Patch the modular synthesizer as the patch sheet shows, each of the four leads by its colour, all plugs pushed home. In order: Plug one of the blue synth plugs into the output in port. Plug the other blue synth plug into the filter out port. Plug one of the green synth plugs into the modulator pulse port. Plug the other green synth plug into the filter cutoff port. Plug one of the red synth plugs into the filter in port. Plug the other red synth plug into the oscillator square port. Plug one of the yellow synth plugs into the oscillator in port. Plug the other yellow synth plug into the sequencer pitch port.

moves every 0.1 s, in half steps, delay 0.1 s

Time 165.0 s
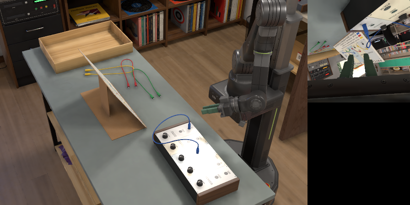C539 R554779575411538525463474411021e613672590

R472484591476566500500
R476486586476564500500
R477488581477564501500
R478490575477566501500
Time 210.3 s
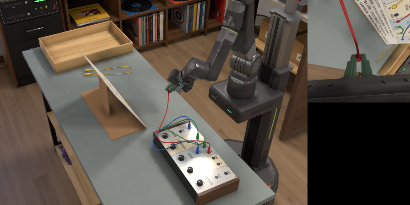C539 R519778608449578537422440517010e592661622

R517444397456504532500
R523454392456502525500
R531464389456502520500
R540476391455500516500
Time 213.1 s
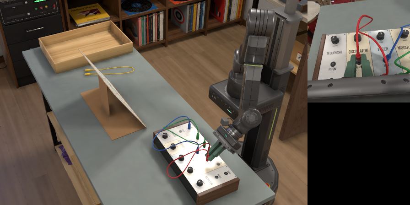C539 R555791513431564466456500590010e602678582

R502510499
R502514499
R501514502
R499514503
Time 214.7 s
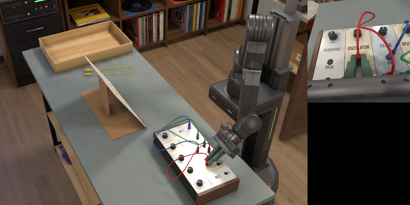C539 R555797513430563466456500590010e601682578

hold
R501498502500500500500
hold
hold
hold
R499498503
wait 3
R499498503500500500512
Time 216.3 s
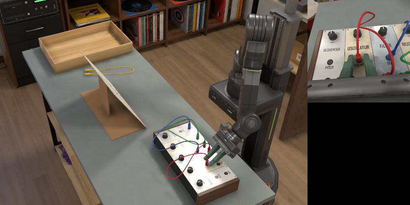C539 R555797513431564467456500590022e601681578

R517486508499498498500
R531472517498496497500
R545456530496496498500
R549444544495498496500
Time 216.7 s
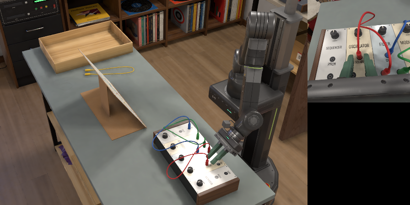C539 R557795514432564466455500589022e603679581

R544438572495504489500
R527438597494512485500
R507446614493520483500
R487458620492528481500
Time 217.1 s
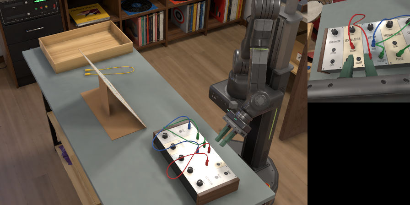C539 R567783526435567464456506590022e609667600

R472466623491534480500
R463472624490536478500
R456476624488540479500
R451480623487546480500
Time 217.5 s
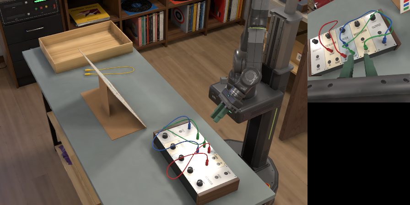C539 R563773555439575473481519596022e610658625

R446486619485552478500
R440492618483556478500
R432500614482560481500
R429504609483564482500
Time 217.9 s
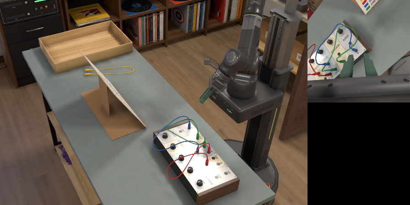C539 R551770581445582485520531593022e613656645

R426508601483566482500
R427510595482564484500
R426510594481564486500
R426510591481564486500
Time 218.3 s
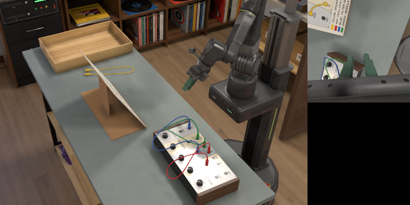C539 R536772603453588497564537568022e613656646

R425510592479564490500
R423510593478564493500
R420510596475566495500
R418510597473564496500
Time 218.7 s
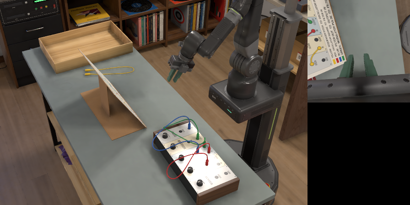C539 R522774620460591502587538530022e606656642

R415510599473562499500
R415510599472560502500
R413510600473556506500
R413510600472554509500
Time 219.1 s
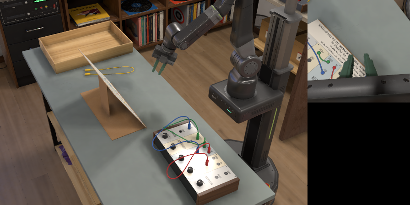C539 R503776643463593499590536474022e592658642

R413508600473552511500
R413508600475548512500
R413510600474546515500
R412510598472544516500
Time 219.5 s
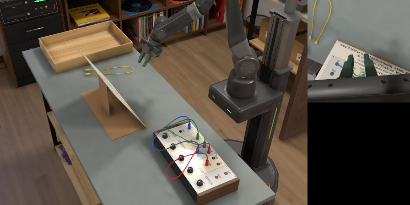C539 R484778664455589496570532436022e576663648

R408514592475540517500
R405520584476536519500
R401532572476532519500
R396540561476528519500
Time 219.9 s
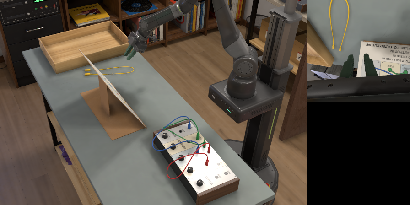C539 R466781682445583494547525415022e560671658

R394552543476524519500
R394558529475522517500
R393564517477518516500
R400564510481514515500
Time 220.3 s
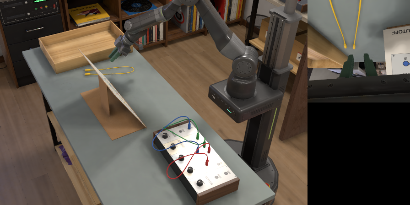C539 R440793694432573491524510403022e542686668

R426552505487510513500
R451532502492506510500
R470518501495504506500
R481514501495504503500
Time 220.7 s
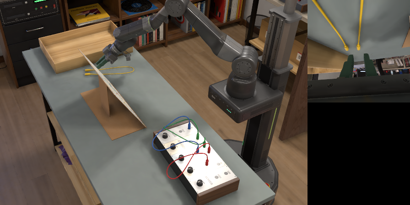C539 R423804696425566490515502401022e530701672

R492506498
R499500498
hold
hold
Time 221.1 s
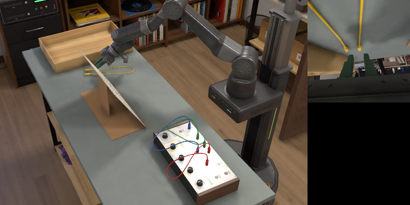C539 R420806696424565489513499401022e528704673

hold
hold
R503498498
R505498497
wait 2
R499498498
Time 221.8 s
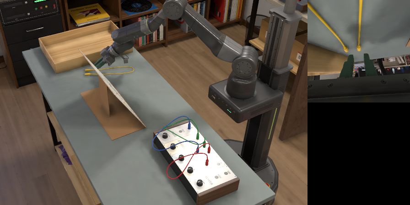C539 R420806696424565489514500401022e528704672

R482506495501500502500
R466516492501502502500
R459524494
R464528493501502502500
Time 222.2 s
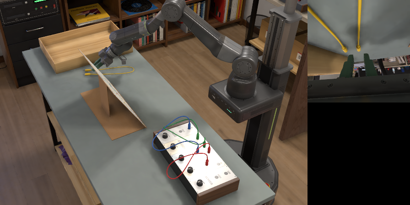C539 R416808695424564490513500401022e525707672

R475526495
R486520497
R493514500
R496510498
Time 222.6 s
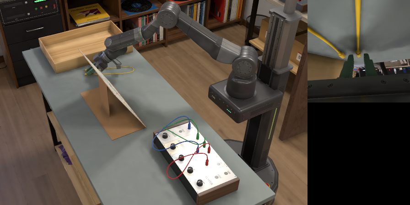C539 R410813694424564491512500401022e521715671

R499504498
hold
hold
R503498501500500500478
hold
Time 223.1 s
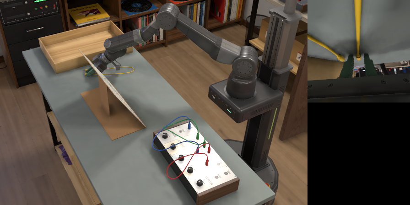C539 R409815694424564491512500401022e520716671

hold
hold
hold
hold
R506490498
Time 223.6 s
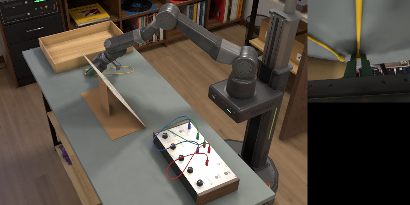C539 R409815694424564491512500401010e520716671

R512474499503498501500
R520454501507496500500
R528438503509496499500
R546420503512494497500
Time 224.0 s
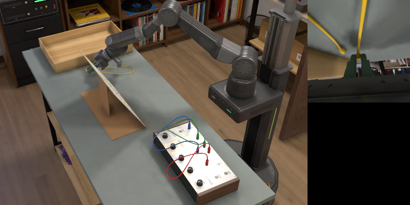C539 R412809694424564492514504401010e522712670

R570404503517490496500
R592402503520488491500
R608412502521488488500
R618424502523488487500
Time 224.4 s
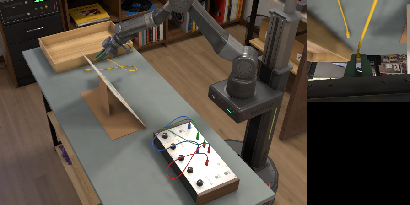C539 R428789695427568495522516404010e535693667

R623434503522488485500
R626438501522488485500
R629440502522488485500
R629444494523486487500
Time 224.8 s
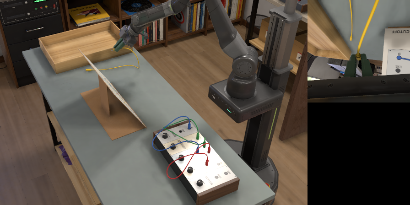C539 R454775696434575500532529410010e555674663

R628448486523484487500
R625452466523480487500
R620462442523476487500
R609474419523468487500
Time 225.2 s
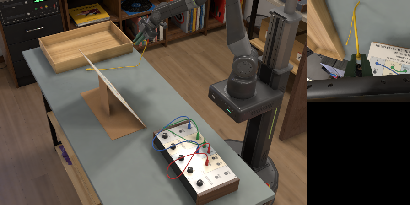C539 R481764691441580505547540421010e580662655

R596488399523462487500
R582496386523456487500
R575502379522450490500
R573504376523446491500
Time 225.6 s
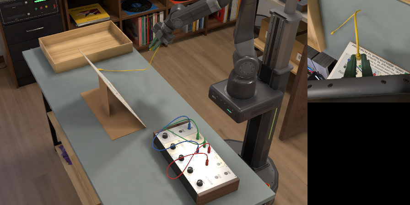C539 R501762669446584503570547446010e602657648

R573504376523444491500
R570504375523440494500
R570504375524436496500
R570504375524434500500
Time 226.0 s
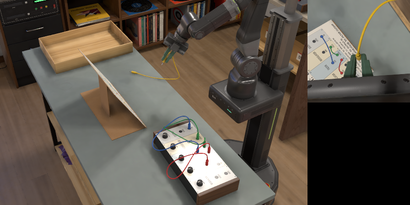C539 R516762642450587497586549489010e618656647

R568504376523432501500
R567504377521430503500
R567504377521430505500
R565504376522432507500
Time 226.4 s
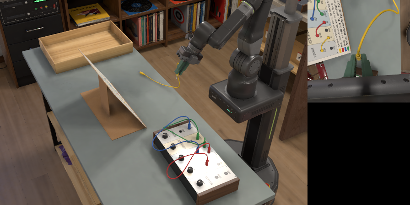C539 R531763616451587489577549541010e625657655

R565504371523432509500
R564506370521432510500
R562506371521436513500
R559504370519440514500
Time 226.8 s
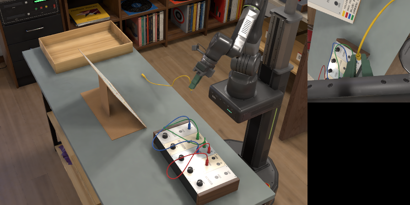C539 R545764589452586480543543580010e620657656

R558504369517444515500
R557504367517448518500
R557504367515452519500
R555510368514454517500
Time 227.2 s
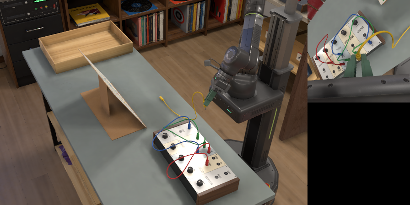C539 R557764561450583473503533594010e613656643

R557518370512458518500
R554534376513462520500
R550556389518464519500
R535580402522468519500
